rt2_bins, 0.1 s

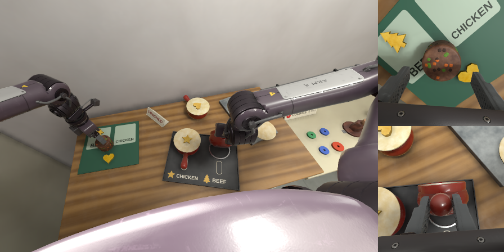R 405 -236 173, 50 -18 -85, -35 -94 -1, 31. L 550 316 104, 1 -1 -100, -76 -65 0, 87. Base. Camera 126 -15 689, 54 -13 -83, -22 -97 0

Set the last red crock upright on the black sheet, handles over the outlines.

0 118 132 124 134 142 128 198 128 128 128 128 128 128 54 128 128 128
